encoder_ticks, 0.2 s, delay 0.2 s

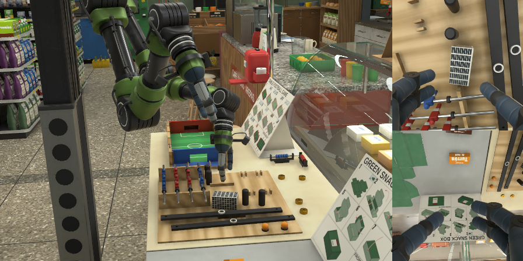R joints 64 26 121 0 -103 -150, 345 -664 1258, 35 2 -94, -6 100 0, 36, tips 0 -27 145, 12 26 147, -12 26 147. L joints -50 30 58 30 -71 117, 431 -254 937, 4 11 -99, -30 -95 -11, 58, tips 0 38 145, 12 -37 146, -12 -37 146. Torso joints 778. Base. Camera 234 -1723 1559, 7 95 -31, 100 -8 -4
2779,2348,3426,2051,872,340,36,0,-27,145,12,26,147,-12,26,147,1481,2390,2713,2384,1238,3378,58,0,38,145,12,-37,146,-12,-37,146,778,0,0,2048

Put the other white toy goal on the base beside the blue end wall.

2780,2346,3426,2052,875,340,35,0,-27,145,12,26,147,-12,26,147,1481,2391,2709,2384,1241,3376,58,0,39,145,12,-36,147,-12,-37,146,735,0,0,2048
